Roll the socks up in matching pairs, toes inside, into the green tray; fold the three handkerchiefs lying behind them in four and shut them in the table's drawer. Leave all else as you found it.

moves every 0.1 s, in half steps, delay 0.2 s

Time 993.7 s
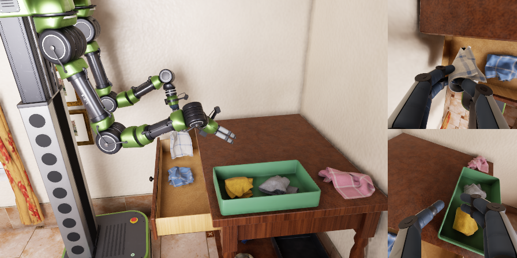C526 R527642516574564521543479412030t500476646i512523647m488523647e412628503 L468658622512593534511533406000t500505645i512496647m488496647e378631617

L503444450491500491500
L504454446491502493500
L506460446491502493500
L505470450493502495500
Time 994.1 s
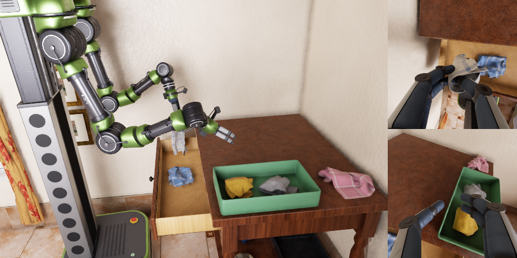C526 R527642516574564521543479412030t500476646i512523647m488523647e412628503 L469649615517594530512528405000t500505645i512496647m488496647e381631616

L504476460493500495500
L502486474
hold
hold
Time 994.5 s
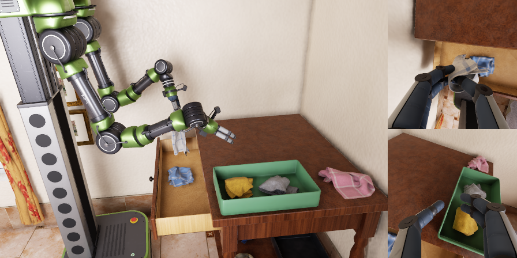C526 R527642516574564521543479412030t500476646i512523647m488523647e412628503 L470644607520594526512524404000t500505645i512496647m488496647e383631615

hold
hold
hold
hold
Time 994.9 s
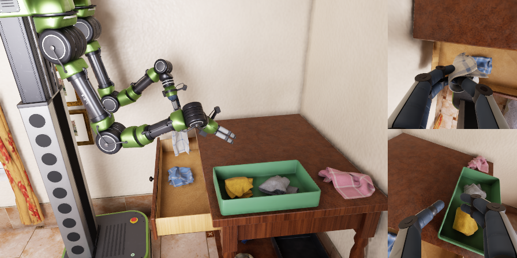C526 R527642516574564521543479412030t500476646i512523647m488523647e412628503 L470643606520595525512523404000t500505645i512496647m488496647e383631615

hold
hold
hold
hold
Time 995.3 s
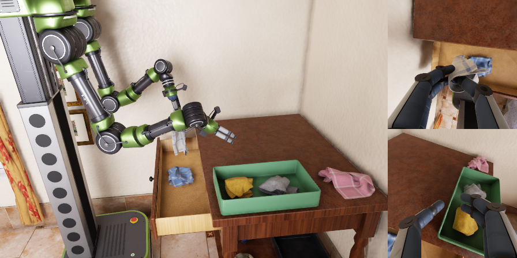C526 R527642516574564521543479412030t500476646i512523647m488523647e412628503 L470643606520595525512523404000t500505645i512496647m488496647e383631615

hold
hold
hold
hold
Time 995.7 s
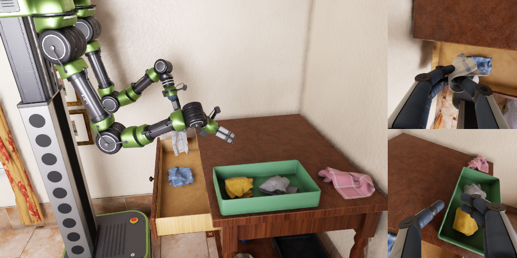C526 R527642516574564521543479412030t500476646i512523647m488523647e412628503 L470644606520595525512523404000t500505645i512496647m488496647e383631615

hold
L498498500
hold
hold
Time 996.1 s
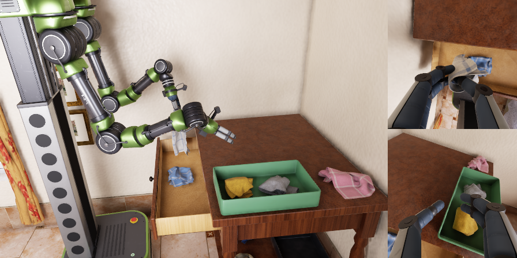C526 R527642516574564521543479412030t500476646i512523647m488523647e412628503 L470644606520595525512523404000t500505645i512496647m488496647e383631615

hold
hold
hold
hold
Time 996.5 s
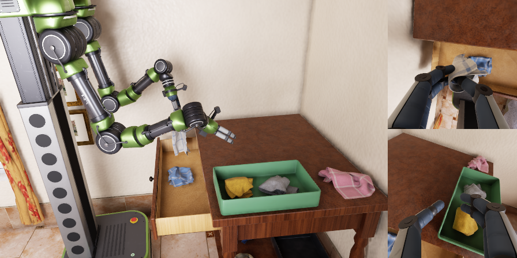C526 R527642516574564521543479412030t500476646i512523647m488523647e412628503 L470643606520595525512523404000t500505645i512496647m488496647e383631615

hold
L498500502498502500500
L498502502494502499500
L498506502490502499500
L497508504488502498500
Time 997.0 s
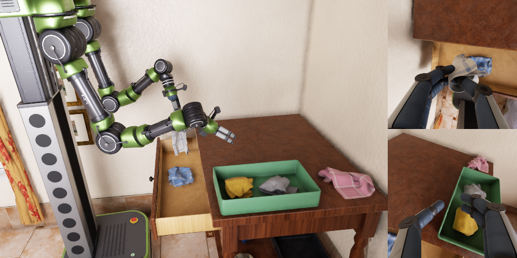C526 R527642516574564521543479412030t500476646i512523647m488523647e412628503 L470643606520595525512523403000t500505645i512496647m488496647e383631615

L497512506484504500500
L497514508482504499500
L497516508480504499500
L497518510478504499500
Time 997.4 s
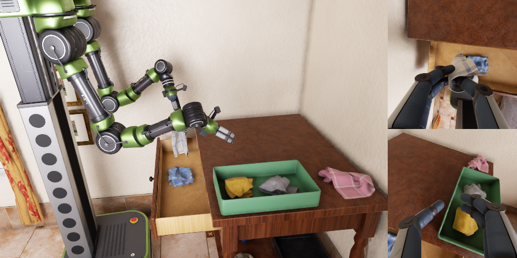C526 R527642516574564521543479412030t500476646i512523647m488523647e412628503 L470645606521596518510516402000t500505645i512496647m488496647e382631616

L496520512478504499500
L496522514478506499500
L496524514478506501500
L496524516478506501500
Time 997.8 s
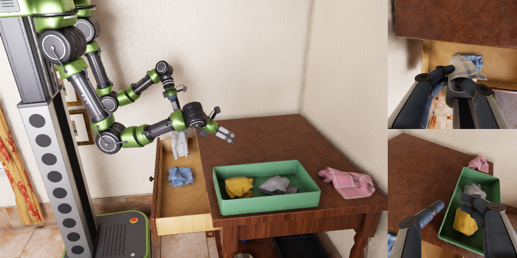C526 R527642516574564521543479412030t500476646i512523647m488523647e412628503 L470648607521597507508505400000t500505645i512496647m488496647e380631617

L495524519477504503500
L494526523477504503500
L495528532477504505500
L494530538479504505500
